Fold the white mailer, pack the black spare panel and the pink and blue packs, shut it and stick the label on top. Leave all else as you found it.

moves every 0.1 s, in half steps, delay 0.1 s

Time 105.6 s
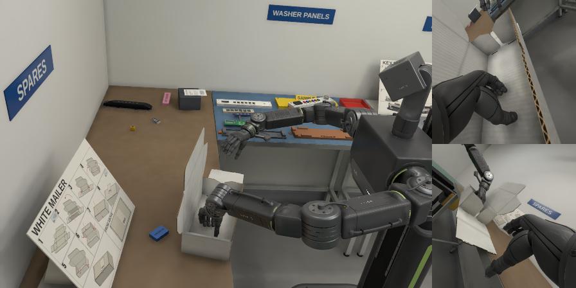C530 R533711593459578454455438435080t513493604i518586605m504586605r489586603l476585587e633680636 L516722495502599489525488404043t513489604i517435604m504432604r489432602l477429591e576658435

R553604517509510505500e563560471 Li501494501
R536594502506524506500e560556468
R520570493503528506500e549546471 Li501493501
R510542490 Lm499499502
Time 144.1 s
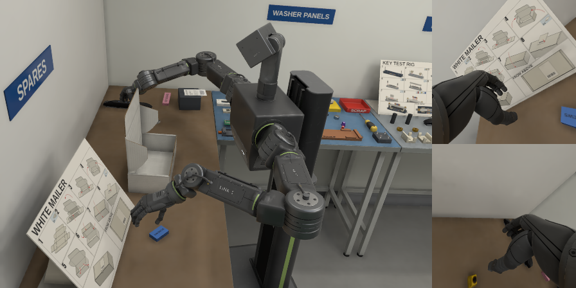C530 R414697661481598507437482576063t512502605i517578605m503578605r489577602l477578591e501650682 L467692467479598497596521516045t513489604i518432605m503432606r489432602l477429591e564649434

R481508605497546510500
R481508605497548510500
R481508605499548509500
R481506605499548509500
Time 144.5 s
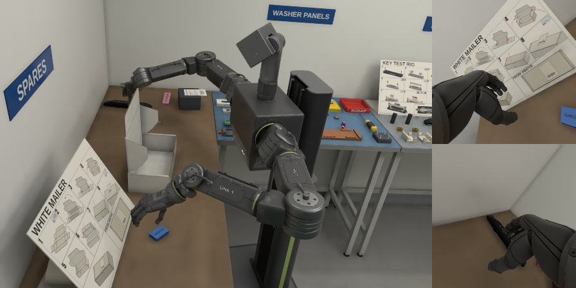C530 R411698679479597510460482590063t512502605i517578605m503578605r489577602l477578591e500649682 L467692467479598497596521516045t513489604i518432605m503432606r489432602l477429591e564649434

R481508605498546508500
R481508605497546510500
R481508605497546510500e460498473
R483514598497544510500e452498468
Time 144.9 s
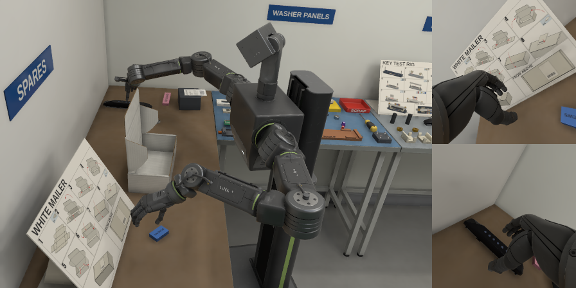C530 R408700697478596514486482597063t512502605i517578605m503578605r489577602l477578591e496650679 L467692467479598497596521516045t513489604i518432605m503432606r489432602l477429591e564649434

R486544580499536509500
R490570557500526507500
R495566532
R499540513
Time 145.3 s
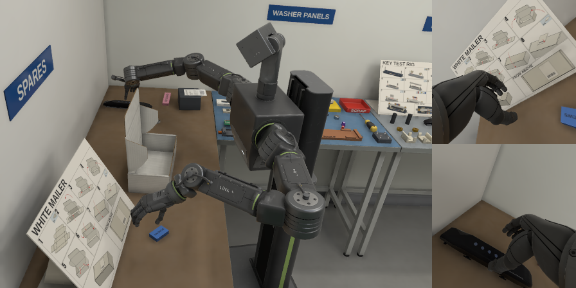C530 R405708710477596518507483598063t512502605i517578605m503578605r489577602l477578591e489651674 L467692467479598497596521516045t513489604i518432605m503432606r489432602l477429591e564649434

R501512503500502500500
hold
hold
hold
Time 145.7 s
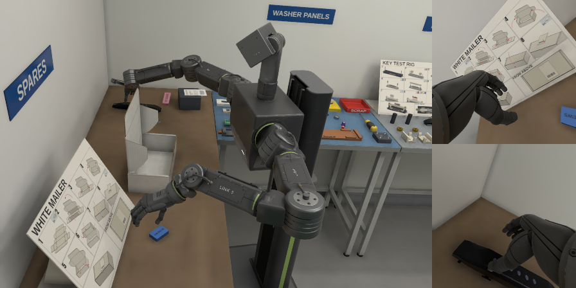C530 R405711711477596518508483598063t512502605i517578605m503578605r489577602l477578591e487653673 L467692467479598497596521516045t513489604i518432605m503432606r489432602l477429591e564649434

hold
R529500489
R557502477
R579504471500502500500
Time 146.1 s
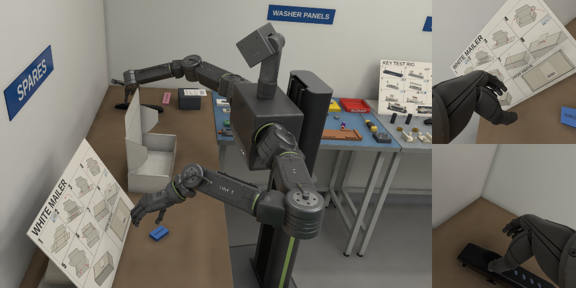C530 R405711710477596518508483598063t512502605i517578605m503578605r489577602l477578591e487653673 L467692467479598497596521516045t513489604i518432605m503432606r489432602l477429591e564649434

R580504470
R557502477500502500500
R531500486
hold
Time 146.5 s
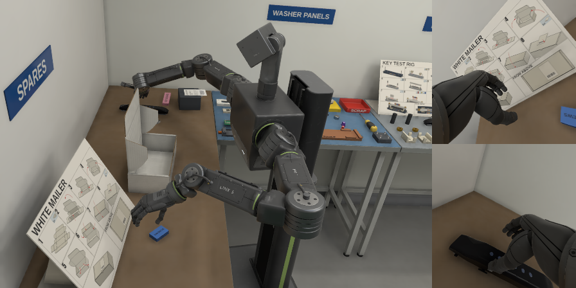C530 R418712705477595519509483598063t512502605i517578605m503578605r489577602l477578591e498653681 L467692467479598497596521516045t513489604i518432605m503432606r489432602l477429591e564649434

hold
hold
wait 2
R522498494e510488506 Le498502499
R539498488
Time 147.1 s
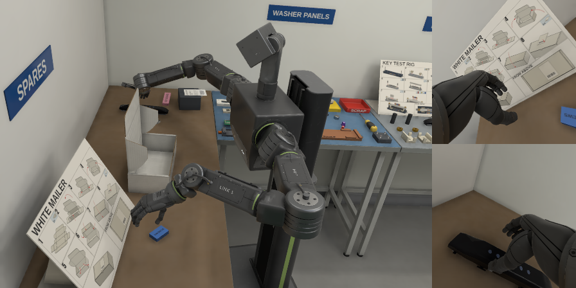C530 R419712705477596519509483598063t512502605i517578605m503578605r489577602l477578591e499653681 L467692467479598497596521516045t513489604i518432605m503432606r489432602l477429591e564649434

R547498486
R535500488
R517500494500502500500
hold
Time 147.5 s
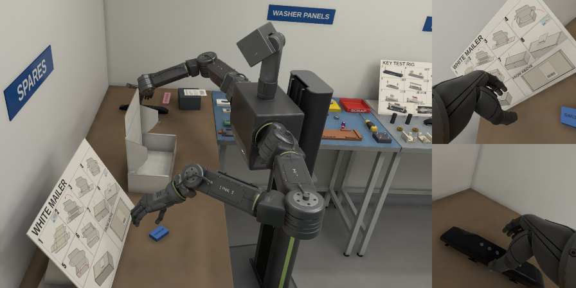C530 R424712703477595519509483598063t512502605i517578605m503578605r489577602l477578591e504651683 L467692467479598497596521516045t513489604i518432605m503432606r489432602l477429591e564649434

Re496484495
Re495488497 Le498502499
hold
hold
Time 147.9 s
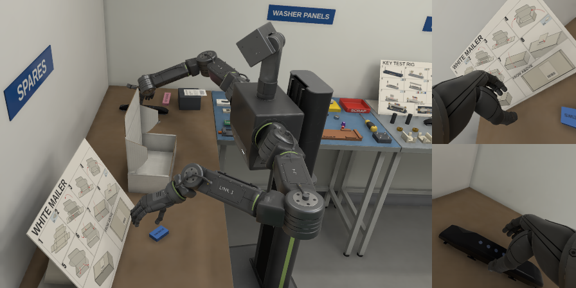C530 R425712703477596519510483598063t512502605i517578605m503578605r489577602l477578591e504649683 L466692467479598497596521516045t513489604i518432605m503432606r489432602l477429591e564649434

hold
hold
R507516500498496499500
R512534500499494497500
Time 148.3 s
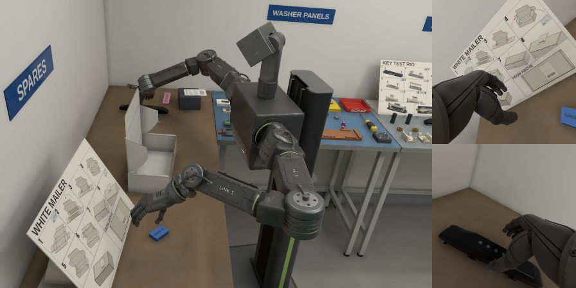C530 R425712703477596519510483598063t512502605i517578605m503578605r489577602l477578591e503649683 L467692467479598497596521516045t513489604i518432605m503432606r489432602l477429591e564650434

R512548500
R507546500e490510497
R504532500e490508497
Re496506500
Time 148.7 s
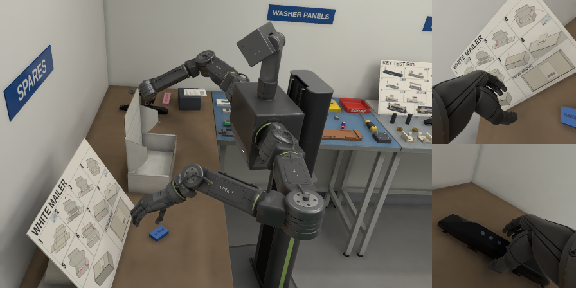C530 R426720703478596518507483598063t512502605i517578605m503578605r489577602l477578591e503650683 L467692467479598497596521516045t513489604i518432605m503432606r489432602l477429591e564650434

hold
hold
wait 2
Rt501504500i500496500m500495500r500495500l500495501
hold
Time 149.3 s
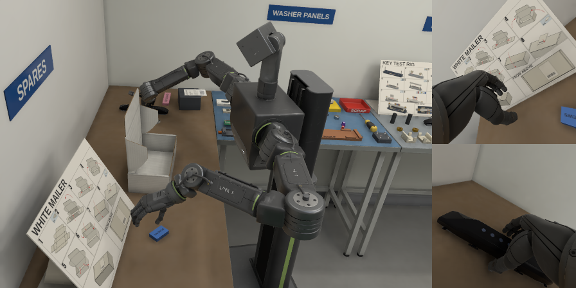C530 R426721703478596518507483598063t512502605i517578605m503578605r489577602l477578591e502650683 L467692467479598497596521516045t513489604i518432605m503432606r489432602l477429591e564650434

Ri500496500m500495500r500495500l500495501
Rt500504500i500496500m500495500r500495500l500494500
Ri500496500m500495500r500495500
Rt500504500i500496500m500495500r500495500l500496500
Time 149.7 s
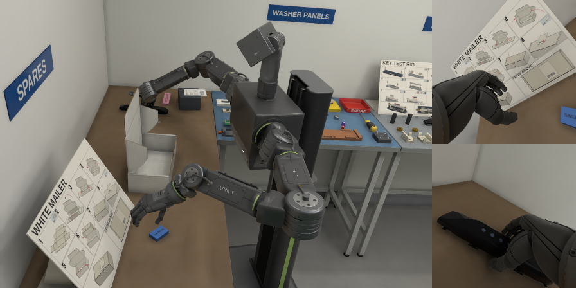C530 R426721703478596518507483598054t513506605i517573605m503572605r489571602l477571592e502650683 L467692467479598497596521516045t513489604i518432605m503432606r489432602l477429591e564650434

Rt500504500i500496500m500495500r500495500l500495500
Rt500504500i501495500m500495500r500495500l500495500
Rt500504500i501495500m500495500r500495500l500495500
Rt500504500i500495500m500495500r500495500l500501500
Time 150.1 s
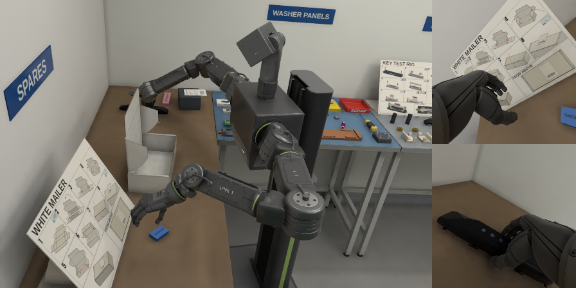C530 R426721703478596518507483598044t513510605i517568605m503566605r489566602l477566592e502650683 L467692467479598497596521516045t513489604i518432605m503432606r489432602l477429591e564650434

Rt500499500i500495500m500495500r500499500
Ri500495500m500501500
Ri500497500m500501500
Rt500513498i500495499m500497499r500498499
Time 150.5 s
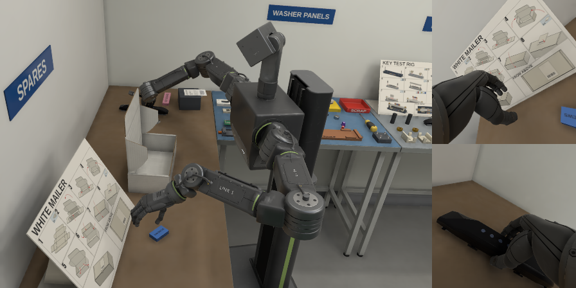C530 R426721703478596518507483598040t513510605i518563606m503562606r489563603l477566592e502650683 L467692467479598497596521516045t513489604i518432605m503432606r489432602l477429591e564650434

Rt501525495i499490497m500493498r500497499l500499500
Rt502532491i499485496m501490497r500496499
Rt502530492l500498500
Rt502530492i500483496m501489498
R501486498500496500500
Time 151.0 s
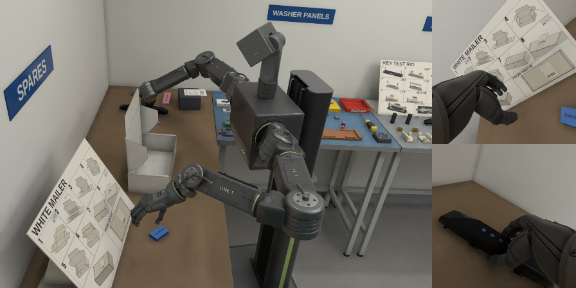C530 R426721703478596518507483598036t513513604i517562605m503562605r489562602l477565592e502650683 L467692467479598497596521516045t513489604i518432605m503432606r489432602l477429591e564650434

R501462498500490500500m500490497r501496499l500498500
R502440501500478500500
R503424502500466500500
R505420503500458500500e574524528
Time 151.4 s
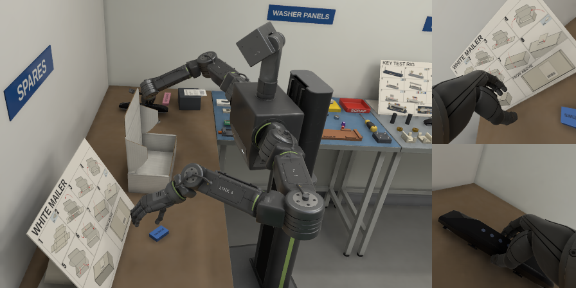C530 R426716703477596517502483599036t513512605i518561605m503561605r490562602l477563592e506651684 L466692467479598497596521516045t513489604i518432605m503432606r489432602l477429591e564650434

R503418502500452500500e572520523 Le498498499
R503418502500452500500e565516519
R502418504502450501500e558512515
R503432502501460503500e545510510
